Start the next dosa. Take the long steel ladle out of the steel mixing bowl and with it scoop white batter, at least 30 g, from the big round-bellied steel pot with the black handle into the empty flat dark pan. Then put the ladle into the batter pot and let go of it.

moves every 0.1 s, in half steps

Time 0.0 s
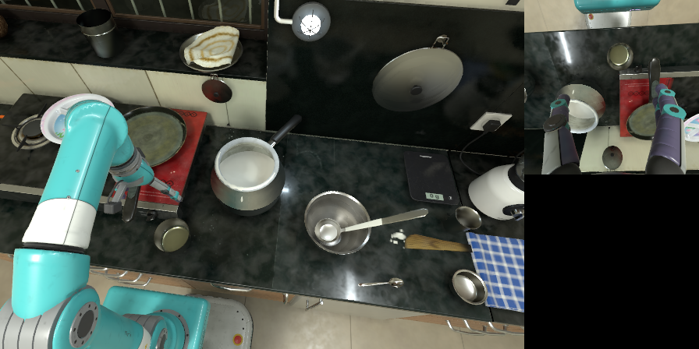C560 R437634315500600500401500513106t500437622i510562623m490562623e433596252

Rt500501500i500499500m500499500
R503504495501508503500t500509500i500491500m500491500
R506510487499520509500t500512500i500488500m500488500
R511518481499536516500t500511500i500489500m500489500
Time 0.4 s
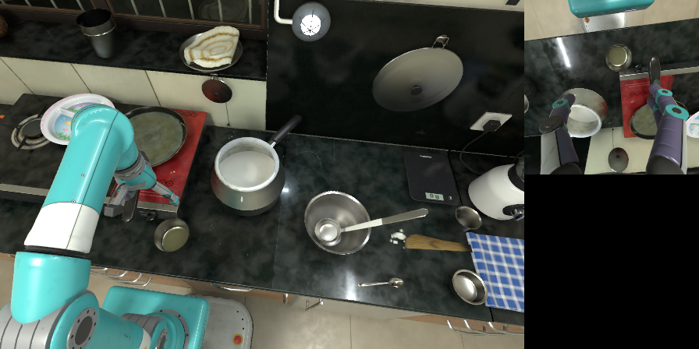C560 R437636313496600500403496522093t500446623i510553624m490553624e433596251

R519526476500552522500t500509499i500490499m500490499
R525530474499566526500t500507499i500490499m500490499
R529530476497576529500t500506500i500489500m500489500
R533528484497580529500t500506500i500488500m500488500
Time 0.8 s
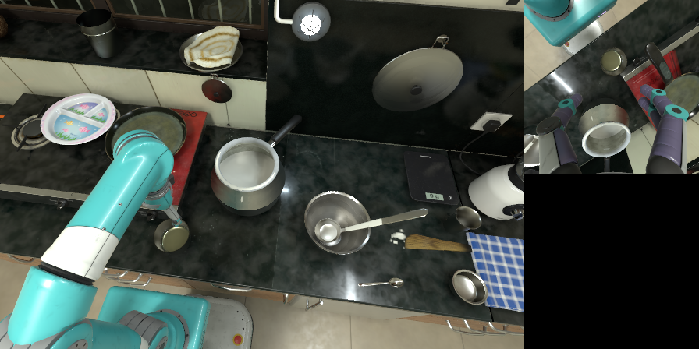C560 R442642308477597506428479566073t500454622i510541623m490541623e432595245

R537526492499580530500t500506500i500488500m500488500
R544522496500580529500t500507500i500488500m500488500
R550520501500578529500t500508500i500495500m500495500
R559520506499578530500t500509500i500495500m500495500
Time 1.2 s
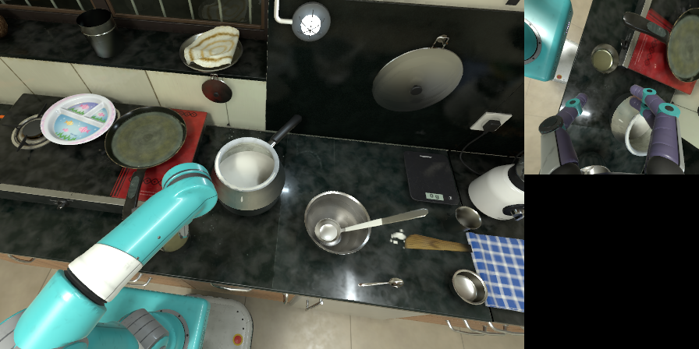C560 R452646308464590523482469593054t500462622i510530623m490530623e431595243

R566520509499578530500t500509500
R574518509500580529500t500501500i500498500m500498500
R581516509501580530500t500508499i500491499m500491499
R591516509503578531500t500504500i500499500m500499500
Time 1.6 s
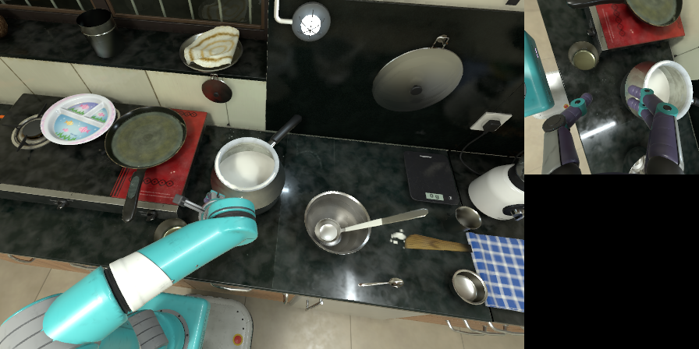C560 R468650311463581545543472586042t500469622i510526623m490526623e435595247

R601518508503576534500t500511498i500493499m500493499
R612518506505576535500t500501500i500503500m500503500
R621518503508578534500
R629518499509576533500
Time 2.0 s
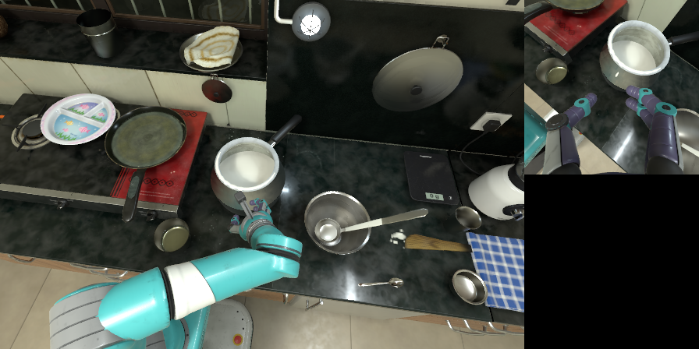C560 R492653312474570566587488548039t500473622i510526623m490526623e446597251

R634518492510572531500
R636518489513570531500
R638520486514566529500
R638520483515562527500
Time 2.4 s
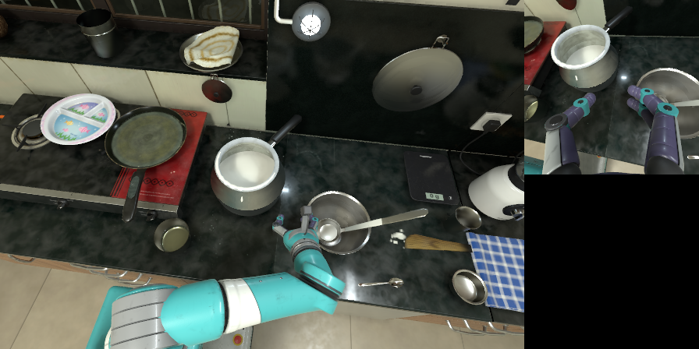C560 R521657310494560580600509501041t500472622i510527623m490527623e461601251

R636520479518558527500
R635520476520556524500
R635520476521554522500
R635520476522552520500
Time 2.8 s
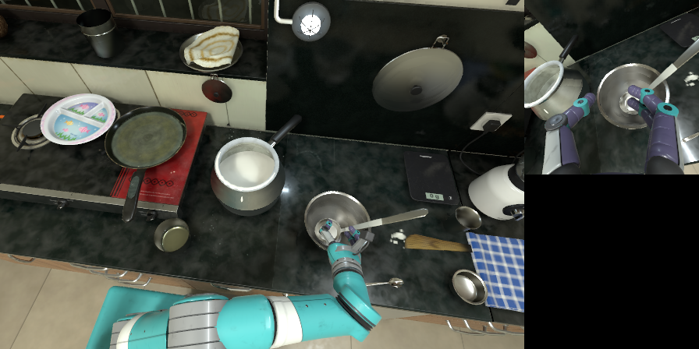C560 R551661305517549585589530465041t500472622i510527623m490527623e477610250

R635520476525550520500
R630522480528546516500
R622524489529542515500
R595526502525532513500
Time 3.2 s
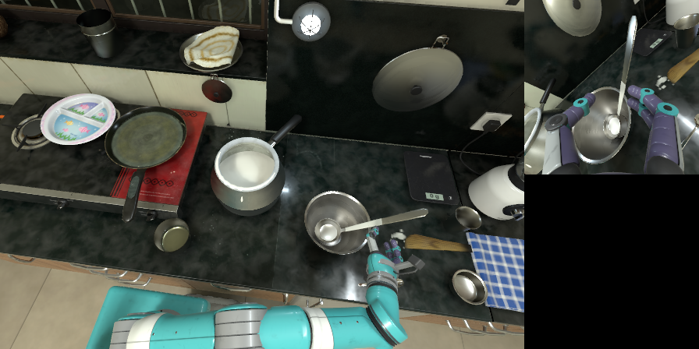C560 R577666300538537585569550448041t500472622i510527623m490527623e491624248

R564526517520520509500
R532518520511510505500
R511508515
hold
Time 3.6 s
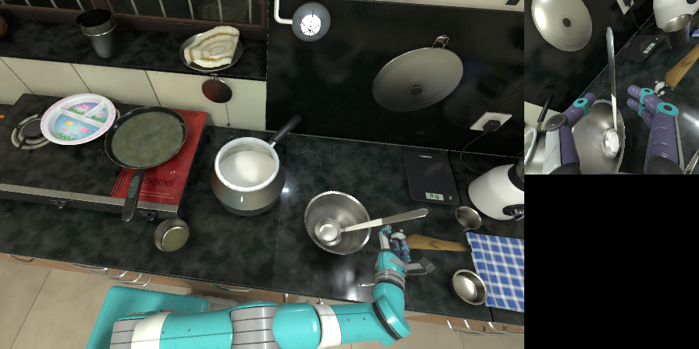C560 R584669303542532585564556447041t500472622i510527623m490527623e497633250

R498500503
hold
R507504512t500509500i500491500m500491500
R515512527498502499500t500512500i500489500m500489500
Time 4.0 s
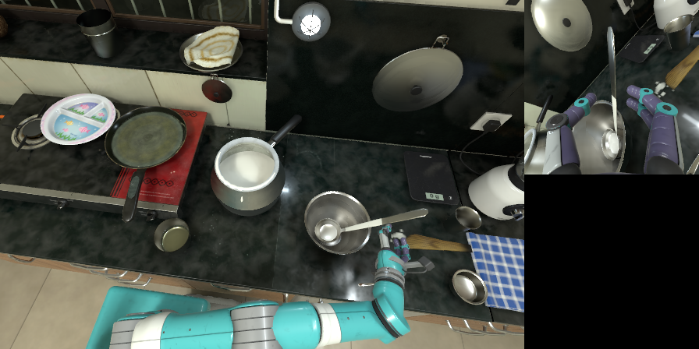C560 R585670304542532585564556447035t500475622i510524623m490524623e497633250

R523520545i500489500m500489500
R528524555498502499500t500509498i500493499m500493499
R528522551t500503500i500498500m500498500
R523518540501502498500t500504500i500496500m500496500
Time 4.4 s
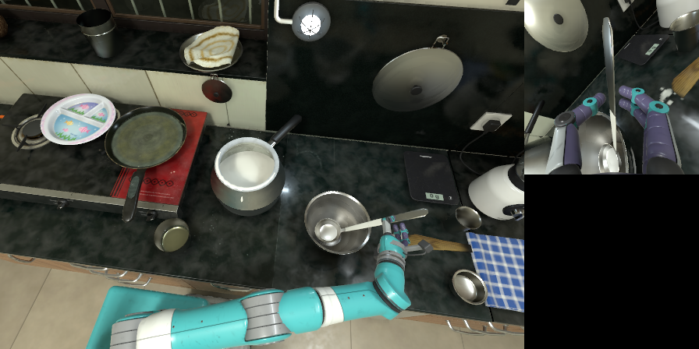C560 R590674315543533584564555446017t500485621i510516623m490516623e501643256

R514510526501502498500
Rt500503501i500496501m500496501
Rt500504500i500496500m500496500
R500500500t500504500i500496500m500496500
Rt500505500i500495500m500495500
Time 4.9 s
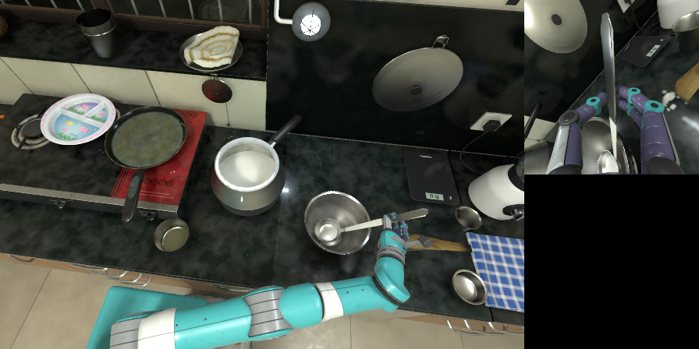C560 R591675317544533584564555445008t500489622i510511623m490511623e502647258

Rt500504500i500495500m500495500
Rt500505500i500495500m500495500
Rt500505500i500495500m500495500
Rt500503499i500497499m500497499
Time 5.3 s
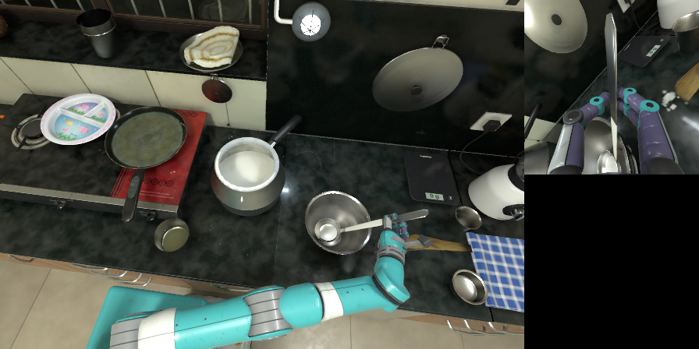C560 R591675317544532584564555445000t500493623i510507624m490507624e502647258

R497486501501502503500t500515491i500488494m500488494
R494468501504502505500t500526482i500480488m500480488
R488442504505504503500t500529477i500477485m500476485
R482420505505504503500t500528479i500478487m500476485
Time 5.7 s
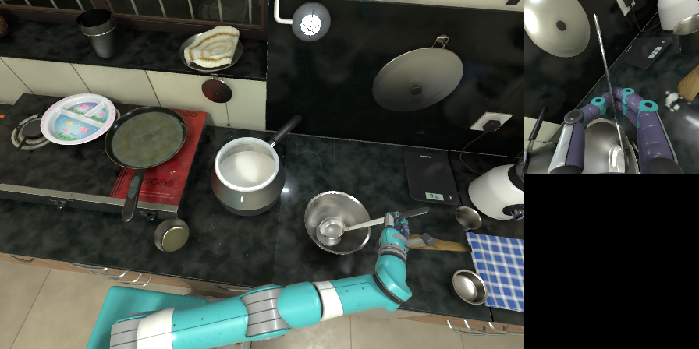C560 R590669317545532584561557445000t500495621i510504622m490507623e500642258

R475402507506502499500m500474484
R471394507505498493500
R466390508505496489500
R460386509506496487500
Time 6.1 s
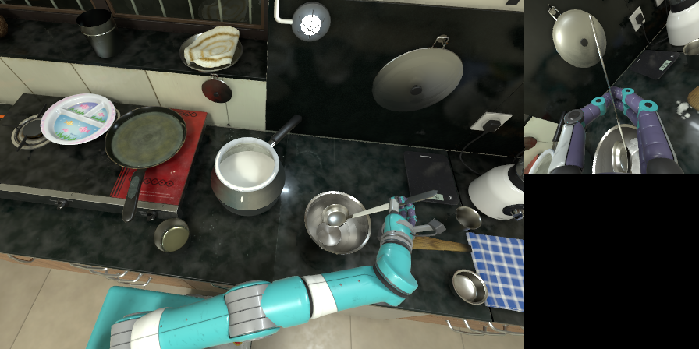C560 R584647319546527585564556448000t500496621i510504622m490507623e494629257

R447386514511494488500
R434390522511494491500
R417404533510494492500
R405422544511496495500
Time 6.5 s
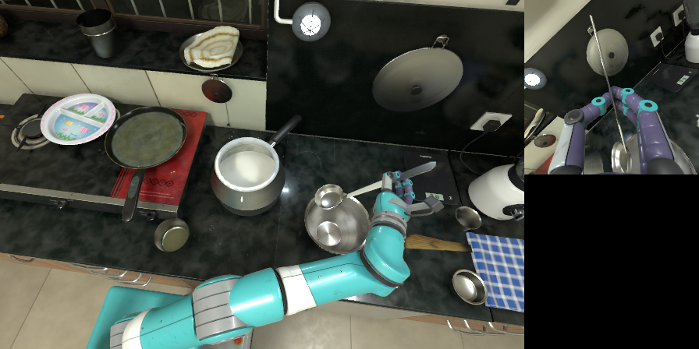C560 R571624323545517588570555454000t500496621i510504622m490507623e481615257

R396448557508494496500
R393472567504492498500
R395490579500486500500i500479488m500473483
R401500585500480500500
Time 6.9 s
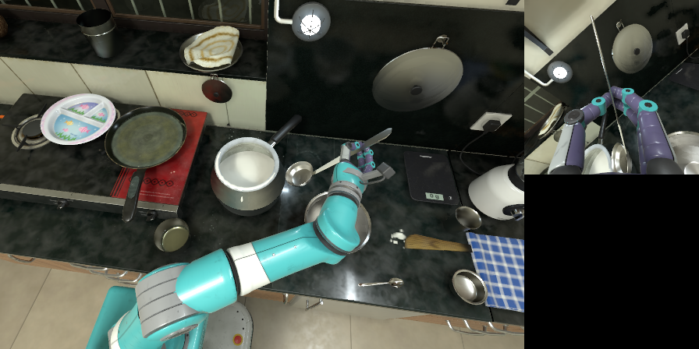C560 R548617337540513591573555460000t500496621i510504622m490507623e466605259

R405506590500472500500
R407508594499468502500
R413510591499466502500
R422512585502466501500
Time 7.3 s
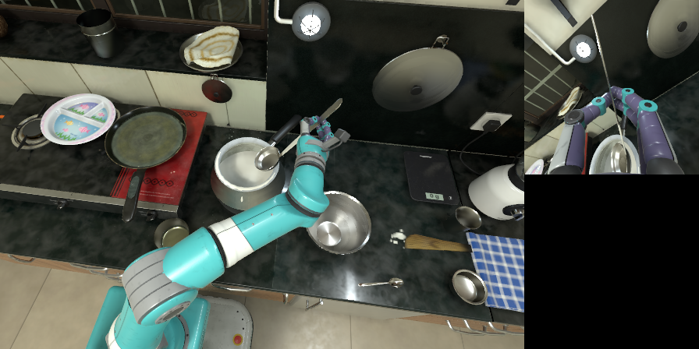C560 R528618356520513597580555476000t500496621i510504622m490507623e462605265

R438512569502472501500
R454510549500480500500
R472506527500488500500
hold
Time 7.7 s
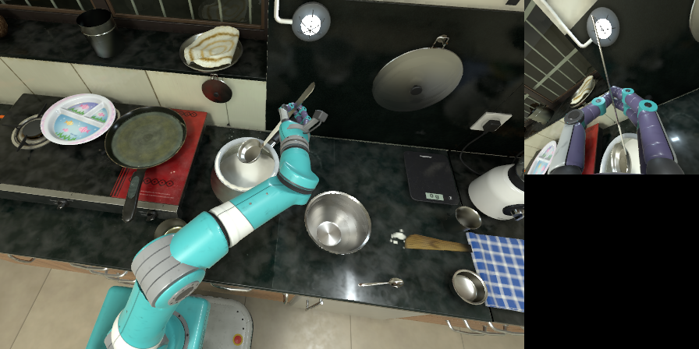C560 R517620367506513599583555488000t500496621i510504622m490507623e463607270

hold
hold
R496510499499500497500
R487522498499498494500
